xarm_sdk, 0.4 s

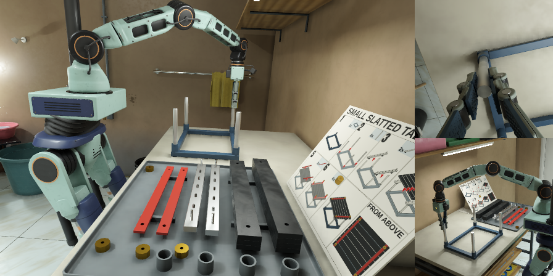R 569 398 173, 0 -1 -100, 3 -100 1, 18. Base. Camera 474 -890 362, -2 96 -28, 100 4 5
arm.set_servo_cartesian([568.7, 398.2, 173.2, 179.7, 0.0, 1.7])
arm.set_gripper_position(109)
base.move(0.0, 0.0, 0.0)

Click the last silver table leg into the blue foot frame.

arm.set_servo_cartesian([568.7, 398.2, 172.3, 179.7, 0.0, 1.7])
arm.set_gripper_position(253)
base.move(0.0, -0.2, 0.0)
